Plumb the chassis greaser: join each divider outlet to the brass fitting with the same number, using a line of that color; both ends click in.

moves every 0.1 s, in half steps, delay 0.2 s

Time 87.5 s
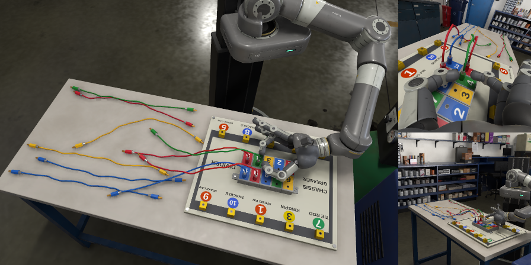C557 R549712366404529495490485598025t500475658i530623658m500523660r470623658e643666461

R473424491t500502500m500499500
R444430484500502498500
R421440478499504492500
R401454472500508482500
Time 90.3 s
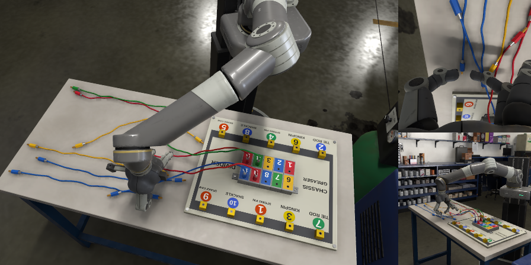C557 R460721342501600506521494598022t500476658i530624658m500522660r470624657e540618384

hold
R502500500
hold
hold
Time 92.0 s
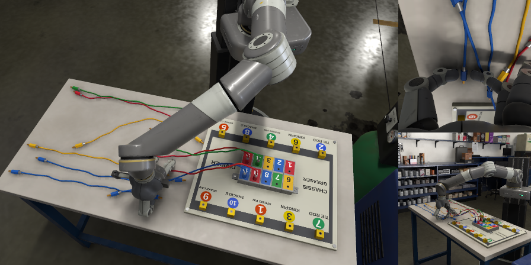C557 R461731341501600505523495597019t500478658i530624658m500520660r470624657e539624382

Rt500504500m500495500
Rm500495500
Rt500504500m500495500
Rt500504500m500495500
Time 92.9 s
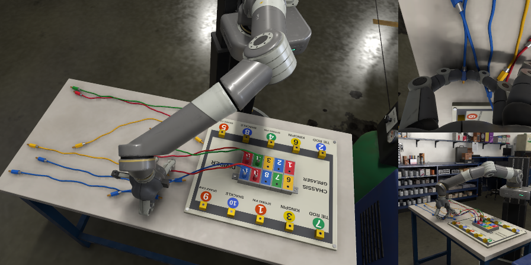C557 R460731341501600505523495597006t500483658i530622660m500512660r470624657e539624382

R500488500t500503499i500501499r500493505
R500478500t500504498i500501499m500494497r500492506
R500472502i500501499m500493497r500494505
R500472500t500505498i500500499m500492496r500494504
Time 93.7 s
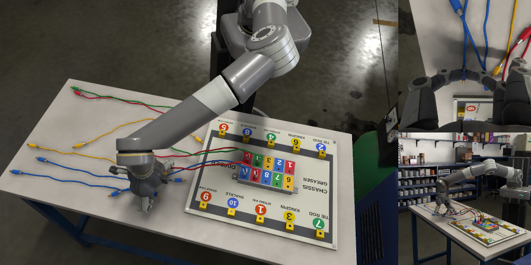C557 R460724341501600505523495597005t500483658i530608670m500512660r470609668e540619383

Rt500507497i500498501r500492504
Ri500495503r500493504
hold
Ri500495503m500489494r500496502
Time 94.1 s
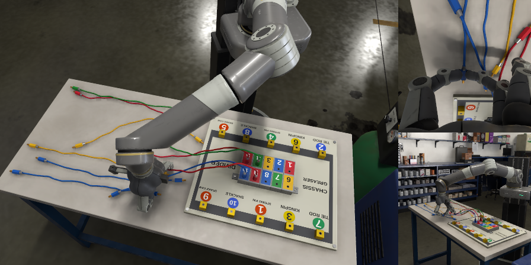C557 R460724341501600505523495597005t500484658i530608670m500512661r470600673e540619383

hold
Ri500497502
hold
hold
R502484500t500508495i500501499m500487492r500501500
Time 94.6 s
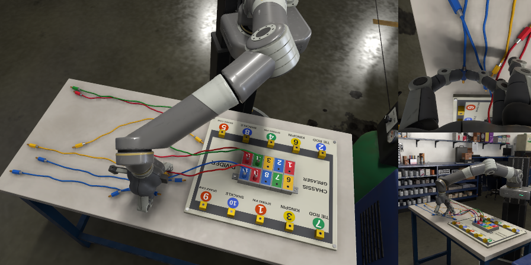C557 R460724341501600505522495597004t500484658i530602674m500512661r470595676e540619383

R504466500t500512493i500503498m500481488r500504498
R508444499503500506500m500480488r500505498e528480503
R516426498507500513500t500513493i500501499m500480487e553474505
R533408493511498525500t500513492i500500499m500479486e585470507
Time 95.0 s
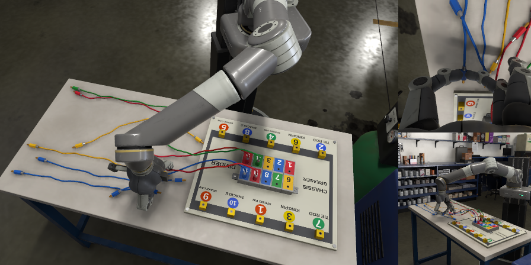C557 R461715341498600506523495597004t500484658i530604672m500511661r470599674e543616384

R547398491514498537500t500514492m500478486e614474513
R565406487519498544500i500498501m500478485e630490517
R577420484521496548500t500514491i500496502m500477485r500499500
R589440481524496554500
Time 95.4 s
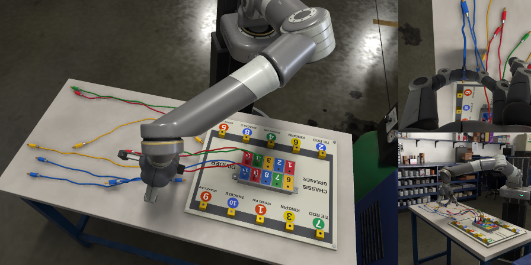C557 R473694339471594516523491597004t500484658i530602672m500512661r470600674e566610387

R602456478524494556500t500515490i500496502m500476483r500498501
R616474476524492558500
R624488475526492558500t500516490i500497501m500474482r500498501
R626498475526492558500
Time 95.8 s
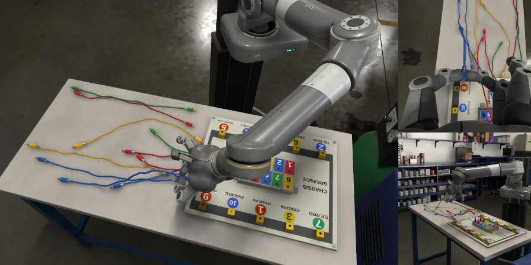C557 R492685336439575526523485596004t500484658i530599674m500512661r470599674e596625393

R626502475524492556500i500498501m500474481r500497501
R626502477521492550500
R624502477518492542500
R615504488515494531500
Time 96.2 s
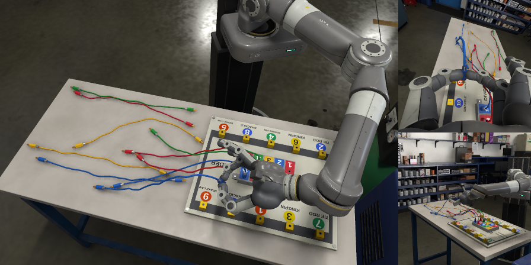C557 R519683330413539531524479595004t500484658i530596675m500511661r470596676e612648402

R603506506510496521500t500516489i500498501r500499501
R583512530505498512500
R564520552
R541532568
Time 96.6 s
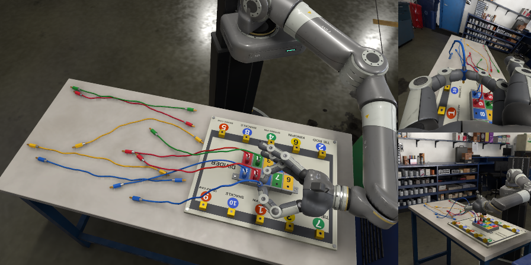C557 R542684331407522529524476594004t500484658i530595676m500512661r470595676e618657409

R524544574
R510556561
R504562540
R500564522
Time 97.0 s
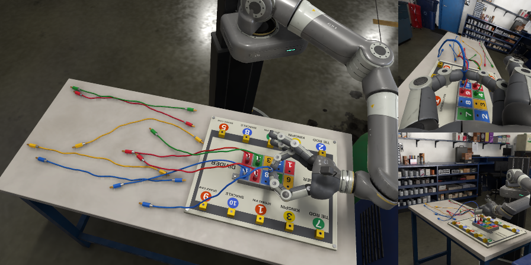C557 R548693346407522529524476594004t500484658i530595676m500512661r470594677e628662422

R501562510
R500556504
R500546500
R500532500
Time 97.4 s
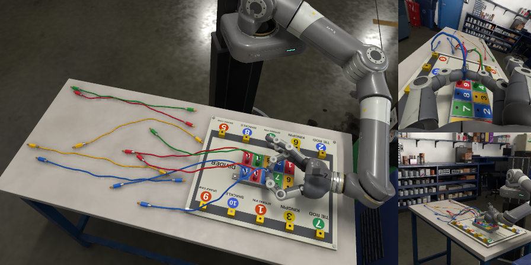C557 R548706349407521530525476594004t500484658i530594676m500512661r470594677e627669423

R500518500
R500510500
hold
hold
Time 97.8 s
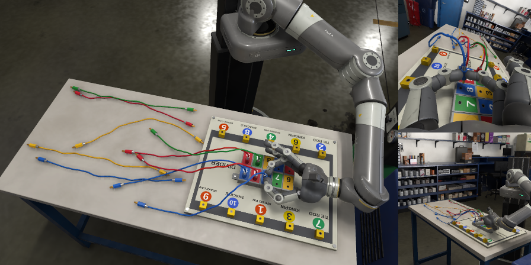C557 R548712349407521530525476594004t500484658i530594676m500512661r470594677e626671423

R500500500
hold
hold
hold
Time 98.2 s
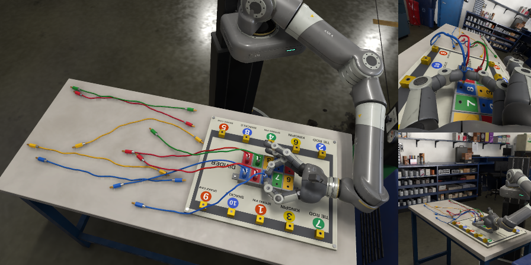C557 R548712349407521530525476594004t500484658i530594676m500512661r470594677e626671423

hold
hold
hold
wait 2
R500508498
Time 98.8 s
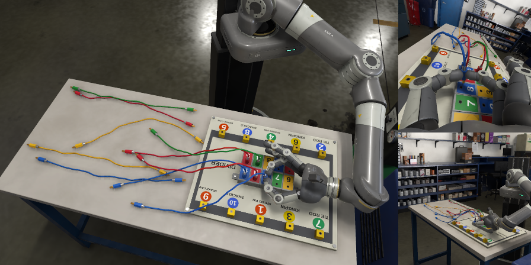C557 R548712349407521530525476594004t500484658i530594676m500512661r470594677e626671423

R502516496
R502518498
R502514500
R502512500
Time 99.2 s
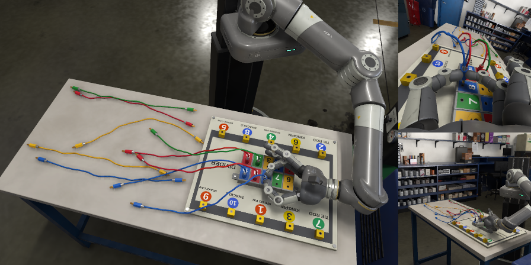C557 R549715349407521530525476594004t500484658i530594676m500512661r470594677e625673422

R502510502
R502508504
R506504503
R509504505
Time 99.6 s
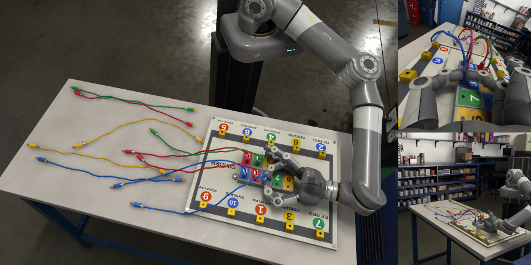C557 R549717349407521530525476594004t500484658i530594676m500511661r470594677e625674422

R511506507
R513506507
R513508507
hold
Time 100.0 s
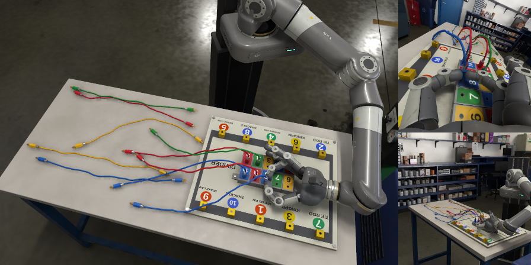C557 R550717349407521530525476594004t500483659i530594676m500511661r470594677e625674423

R509510505
hold
hold
Rt500519487m500476483
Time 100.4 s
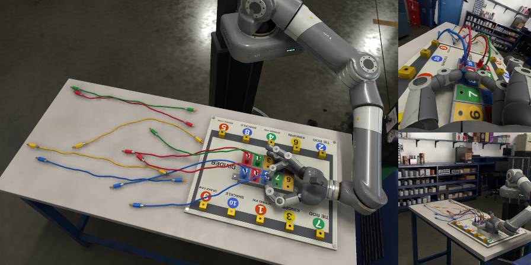C557 R551718350407521530525476594004t500483660i530594676m500510660r470594677e625674423

hold
hold
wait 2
R502502502t500516489m500479486
R500500502t500507496m500490495
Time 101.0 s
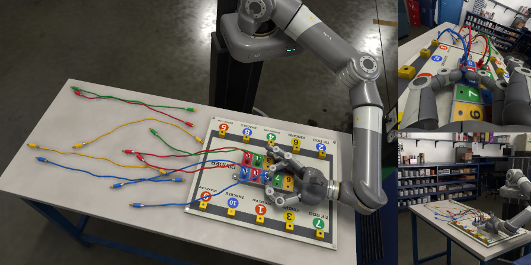C557 R551718350407521530525476594004t500483660i530594676m500510661r470594677e625674423

Rt500499500m500500501
Rt500498500m500502500
Rt500497500m500503500
R500498500t500496499m500504499
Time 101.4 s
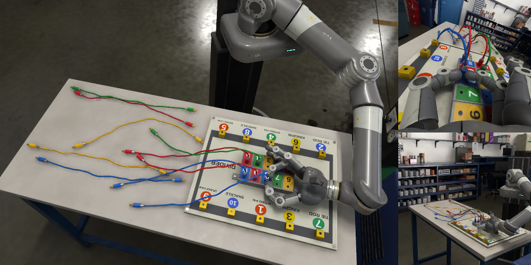C557 R551718350407521530525476594007t500481660i530594676m500511661r470594677e625674423

R500492500t500496499i500513494m500506499r500513493
R498488502t500499499i500517491r500517491
R496484502t500501499i500517490r500517490
R494480501t500507499i500520485m500495500r500521485
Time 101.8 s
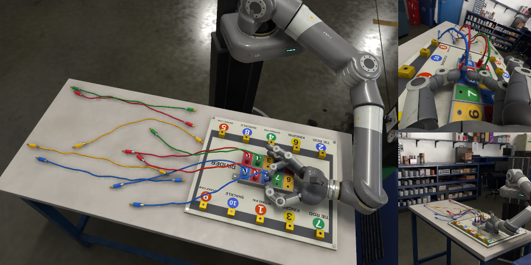C557 R551716350407522530525476594015t500478659i530604672m500516660r470604672e626673424

R494482501t500507499m500495500
R496488500t500506499m500495500
Rt500499500m500495500
R500498500m500495500
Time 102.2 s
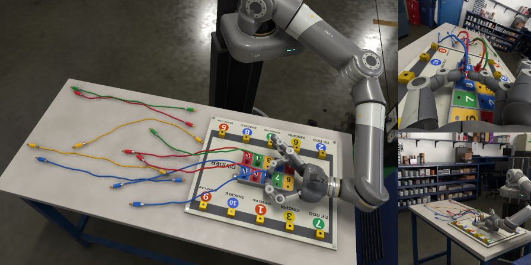C557 R550713350407522530525476594006t500483658i530623658m500513660r470624658e627672424

Rm500495500
R500502500m500495500
R502508502m500495500
R502514502t500504498i500498502m500495497r500499501
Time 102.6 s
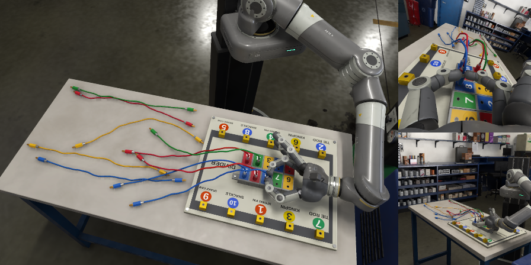C557 R550713350407521530525476594003t500481658i530624657m500508661r470625657e627672424

R504518502t500506498i500496504m500495497r500497502
R504524504i500495505r500497503e498502496
R504528504i500497503m500495497r500497502e497498494
R502526502i500499500r500496504e497498494
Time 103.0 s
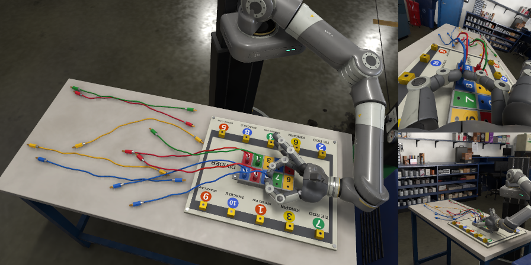C557 R550713350407521529524477594002t500482658i530622659m500507660r470622659e626672424

R501528506r500496503e500500498
hold
R498526504
R498526502
